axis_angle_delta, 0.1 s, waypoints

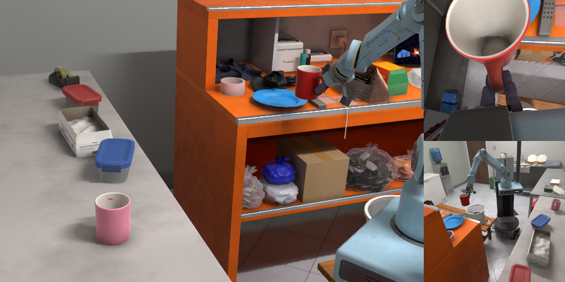R 578 -427 1023, 66 -17 -73, -24 -97 0, 14. Base. Camera -234 1225 1601, 55 -74 -39, -79 -61 5

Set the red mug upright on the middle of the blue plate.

position: 4.9 -2.4 -0.9; rotation: -0.02 -0.03 -1.00 7.8; gripper: 0.0
